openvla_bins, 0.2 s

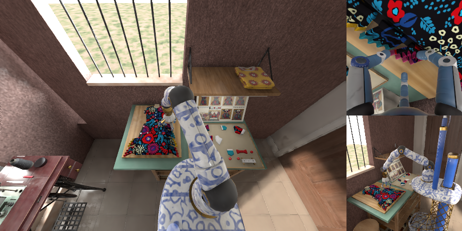R -21 79 938, 9 64 77, -29 -72 63, 67, tips 0 -43 147, 34 19 143, -37 21 147. Base. Head 0 52. Camera 830, 0 -62 -78

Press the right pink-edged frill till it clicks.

127 126 126 129 127 129 123 128 129 128 127 127 128 129 127 128 128 128 128 128 128
